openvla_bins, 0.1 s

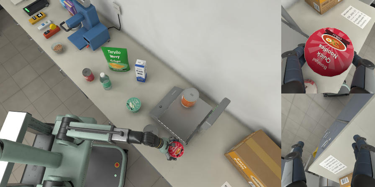R 169 608 985, 5 42 90, 10 -90 42, 126, tips 0 -75 146, 12 74 147, -12 74 147. L 211 341 1108, 70 42 57, -21 89 -40, 79, tips 0 51 146, 12 -46 147, -12 -45 147. Camera 1338, -6 -42 -90

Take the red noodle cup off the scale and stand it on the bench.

128 128 128 128 128 128 255 128 128 128 128 128 128 128 128 128 129 138 138 128 128 128 130 128 128 128 128 128 128 128 128 128
